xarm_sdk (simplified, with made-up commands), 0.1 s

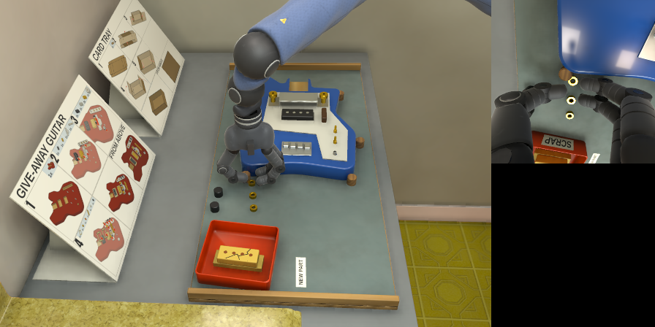R 835 -84 34, -1 0 -100, -91 -41 1, 18, tips 0 -21 159, 15 19 160, -15 19 160. Base. Camera 490 762 911, 29 -68 -67, -93 -35 -5
arm.set_servo_cartesian([835.4, -84.4, 33.9, 179.5, 0.0, -65.5])
arm.set_gripper_position(101)
arm.move_thumb(0.0, -21.1, 158.8)
arm.move_index(15.2, 19.4, 159.8)
arm.move_middle(-15.2, 19.3, 160.0)
base.move(0.0, 0.0, 0.0)

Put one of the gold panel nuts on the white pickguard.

arm.set_servo_cartesian([835.1, -84.7, 31.5, 179.9, 0.1, -66.0])
arm.set_gripper_position(103)
arm.move_thumb(0.0, -20.6, 158.9)
arm.move_index(15.2, 19.8, 160.0)
arm.move_middle(-15.2, 19.1, 159.9)
